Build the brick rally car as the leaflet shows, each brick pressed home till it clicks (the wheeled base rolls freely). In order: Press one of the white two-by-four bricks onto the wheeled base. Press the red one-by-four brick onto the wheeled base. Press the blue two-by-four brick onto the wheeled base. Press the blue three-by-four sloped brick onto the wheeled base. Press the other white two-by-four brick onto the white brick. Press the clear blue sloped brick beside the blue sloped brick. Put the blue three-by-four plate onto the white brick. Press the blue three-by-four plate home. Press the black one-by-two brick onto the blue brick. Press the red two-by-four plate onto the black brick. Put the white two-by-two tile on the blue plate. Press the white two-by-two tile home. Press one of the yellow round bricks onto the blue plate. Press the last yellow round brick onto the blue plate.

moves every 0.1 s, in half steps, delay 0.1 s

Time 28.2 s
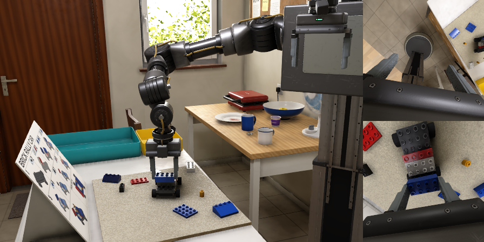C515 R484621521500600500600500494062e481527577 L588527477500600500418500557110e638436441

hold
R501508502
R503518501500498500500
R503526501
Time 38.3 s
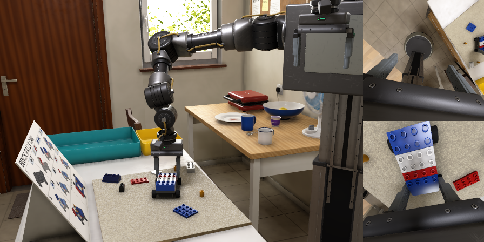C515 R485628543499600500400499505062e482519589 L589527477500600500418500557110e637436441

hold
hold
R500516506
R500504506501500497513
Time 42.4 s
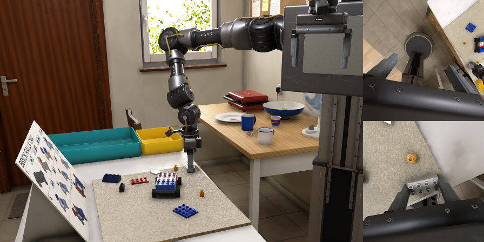C515 R506636580500600500501500600062e493514614 L588527477500600500418500557110e638436441

R493444483500516500500
R482424458500540500500
R470422432500562500500
R460436415502578499500
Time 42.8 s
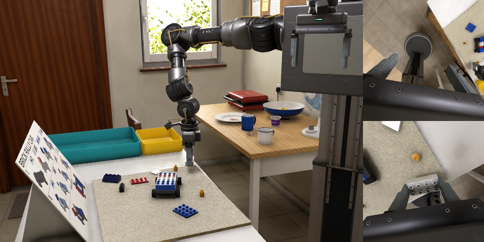C515 R505626576500600499512501599062e496510618 L588527477500600500418500557110e638436441

R457456407501586497500
R456472404502588499500
R458484405500588500500
R458492405500588500500
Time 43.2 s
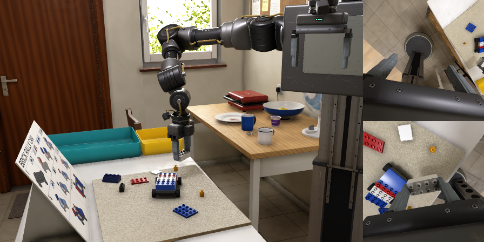C515 R497616559500600500562500578062e490512610 L588527477500600500418500557110e638436441

R459498407500588500500
R459504407500588500500
R463514416501578502500
R468520427501566502500
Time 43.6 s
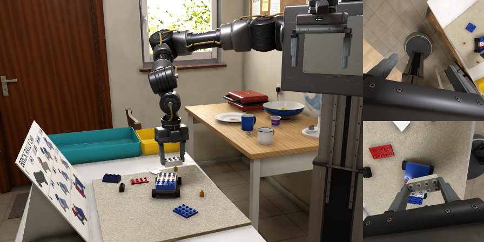C515 R489616541500600500596500529062e483517593 L588527477500600500418500557110e638436441

R477522451500546500500e487512449
R490516476498524501500
R498510494
hold
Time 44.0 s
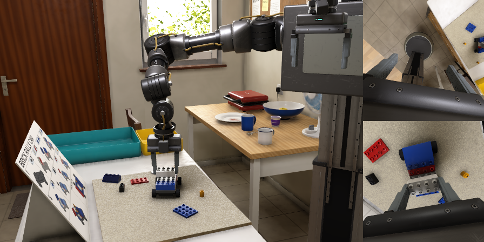C515 R484620530500600500600500496062e481520582 L588527477500600500418500557110e638436441

hold
hold
hold
R501504502
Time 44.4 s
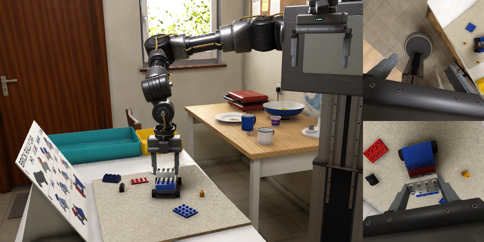C515 R484620530499600500600501495062e481520582 L588527477500600500418500557110e638436441

R502510504
R502512504
R502508499
R502504499
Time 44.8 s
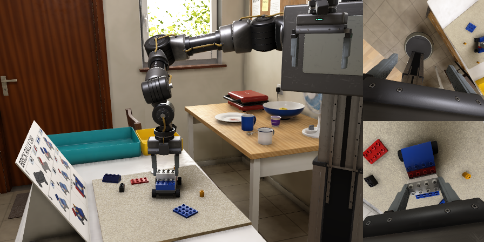C515 R484622530500600500600500495062e481521582 L588527477500600500418500557110e638436441

R504502498
hold
R504504500
R503510501
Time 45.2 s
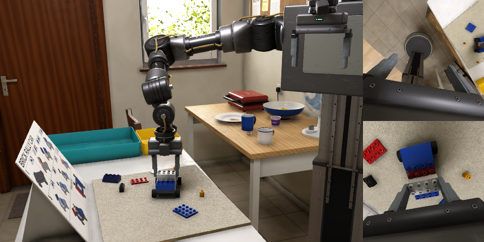C515 R485622530499600500600501495062e481521582 L588527477500600500418500557110e638436441

R500516500
R498524501
R499530503
hold
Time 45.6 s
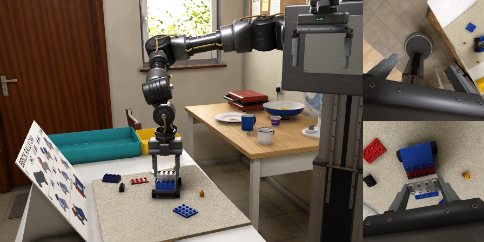C515 R485622530499600499600501495062e481521582 L589527477500600500418500557110e638436441

hold
hold
R498520505
R498510505
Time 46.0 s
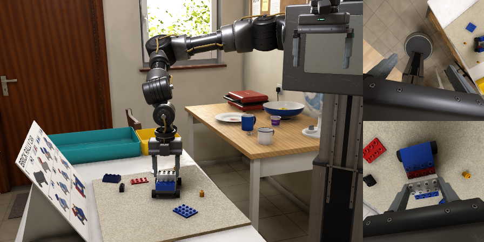C515 R485622530499600499600501495062e481521582 L589527477500600500418500557110e638436441

R499502503
R499494503
hold
hold
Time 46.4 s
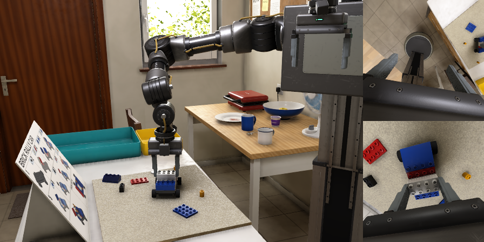C515 R485622530500600500600500495062e481521582 L588527477500600500418500557110e638436441

hold
R502498499
hold
hold
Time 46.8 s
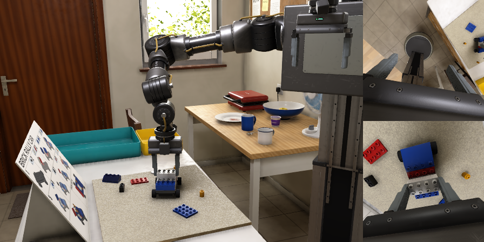C515 R485621530499600500600501495062e481521582 L588527477500600500418500557110e638436441

R497500499
R498500496500502500500
hold
hold
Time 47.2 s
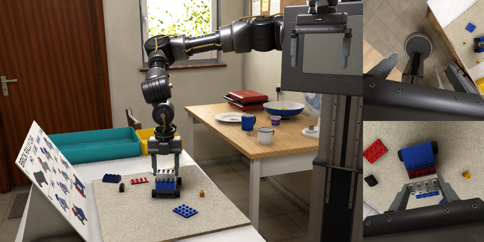C515 R484621530500600500600500495062e481521582 L588527477500600500418500557110e638436441

R500504500
R500506500
R503506501
hold
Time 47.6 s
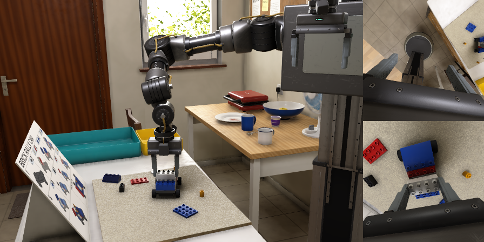C515 R484622530500600500600500494062e481521582 L588527477500600500418500557110e638436441

R504502500
R504504500
R502510499
R498518501
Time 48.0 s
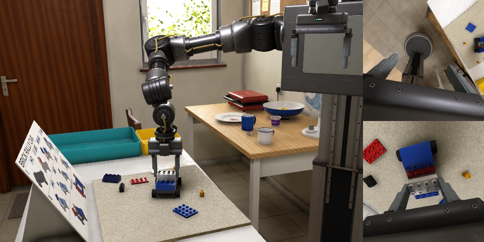C515 R485622530500600500600500494062e481521582 L588527477500600500418500557110e638436441

R499524503
R497530503
hold
R498532505
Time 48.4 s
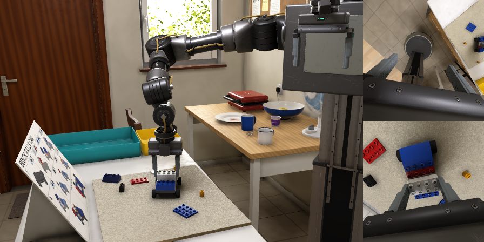C515 R485622529500600500600500494062e481521581 L589527477500600500418500557110e638436441

hold
hold
hold
hold
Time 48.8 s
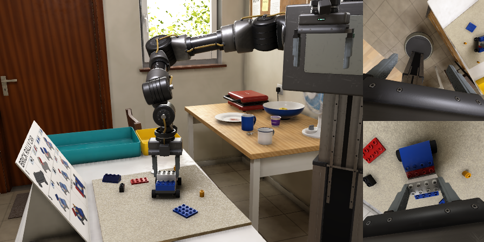C515 R485622529499600499600501494062e481522581 L589527477500600500418500557110e638436441

R498520505
R498510505
R498502505
R499494503
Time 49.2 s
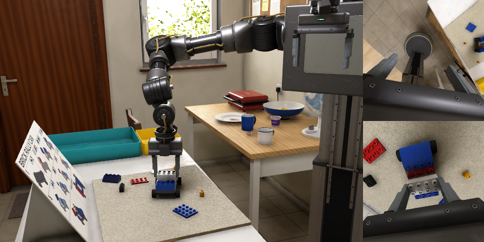C515 R485622530499600500600501494062e481522582 L588527477500600500418500557110e638436441

hold
R502494499
hold
hold
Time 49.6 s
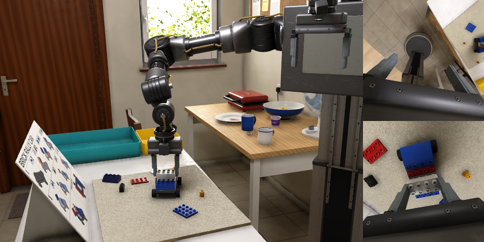C515 R485622530500600500600500494062e481521582 L588527477500600500418500557110e638436441

hold
R499500503
R499500503500498500500
R499500503
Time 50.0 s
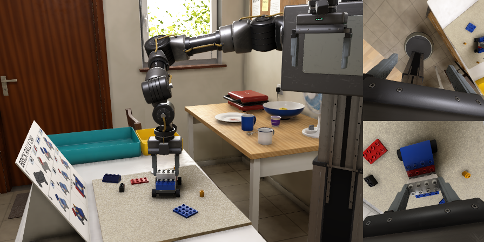C515 R484621530500600500600500494062e481521582 L588527477500600500418500557110e638436441

R501502502
R501504502
R500506500
R502506499
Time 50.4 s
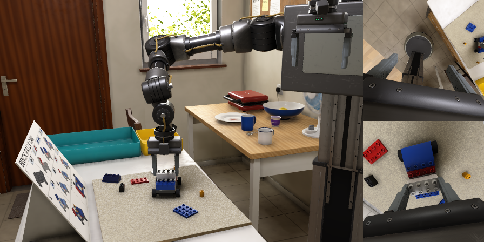C515 R484622530500600500600500495062e481521583 L588527477500600500418500557110e638436441

R504504498
R504502500
R504502500
R503508501
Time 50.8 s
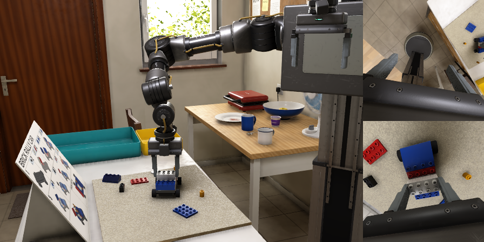C515 R485622530499600500600501495062e481521582 L588527477500600500418500557110e638436441

R500516500
R500522500
R501526502
R501526502
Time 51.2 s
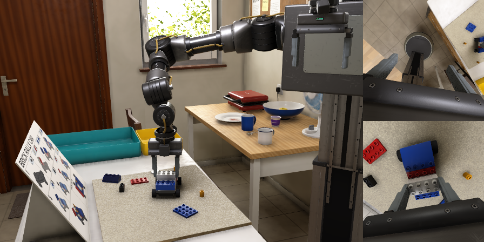C515 R485623530499600499600501495062e481522582 L588527477500600500418500557110e638436441

hold
hold
hold
R502512504
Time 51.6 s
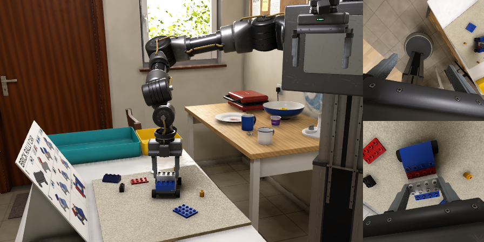C515 R485623530499600499600501495062e481522582 L588527477500600500418500557110e638436441

R502504504502500499513
R502502504
hold
hold
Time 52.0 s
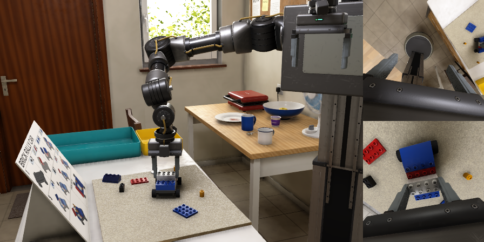C515 R485623530499600499600501495068e481522582 L588527477500600500418500557110e638436441

R502494499
R500478500
R494460500e499478507
R473444513500502500500e501466523
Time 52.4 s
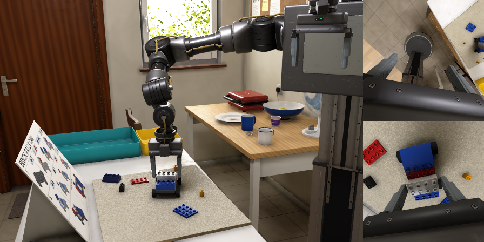C515 R485622530500600500600500495075e481521582 L588527477500600500418500557110e638436441

R447438529499506498500
R415462546500510500500
R397496555500512500505
R388524559502512499500
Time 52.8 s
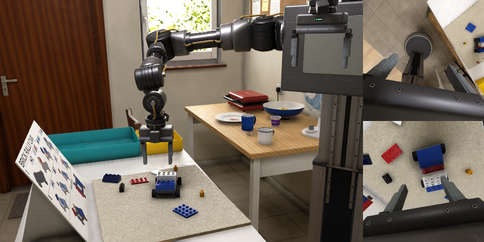C515 R475612535500600500600500492075e482515589 L588527477500600500418500557110e638436441

R387536557500512500500
R390544554500512500500
R393548555501512502500
R399550553501510502500e491526452
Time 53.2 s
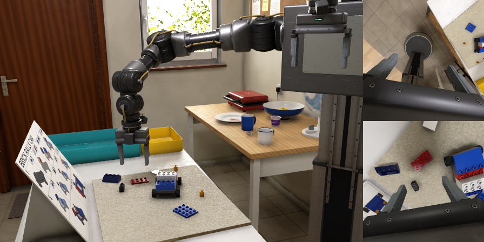C515 R453618546501600500599499483080e482517590 L588527477500600500418500557110e638436441

R405552552501510502500
R423542538501508502500
R448532526
R474518511
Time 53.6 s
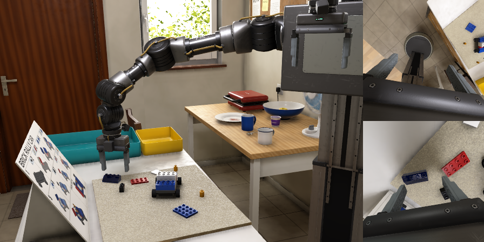C515 R435627556501600500597499477080e481524579 L588527477500600500418500557110e638436441

hold
R500500500
R500498500499502503500
R500500500
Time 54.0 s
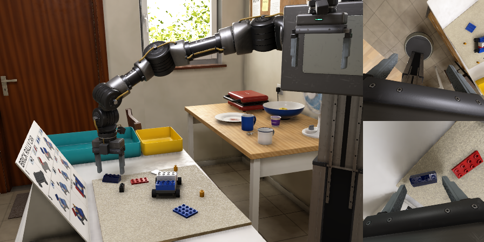C515 R431630558501600500597499476080e481527575 L588527477500600500418500557110e638436441

hold
hold
R502512499
R502526499
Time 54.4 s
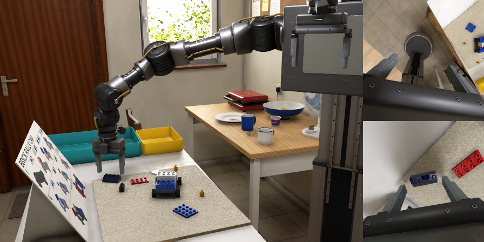C515 R431630558500600500597500475080e481526576 L588527477500600500418500557110e638436441

R502532499502500499500
R502528499
R500518500
R500510500500500500460
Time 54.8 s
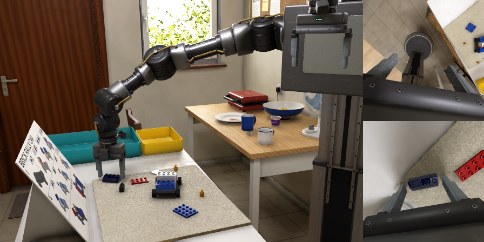C515 R431635557500600500597500475080e481530572 L588527477500600500418500557110e638436441

R500504500500500500460
R501500502500500500460
R500500500500500500460
R500500500500500500460
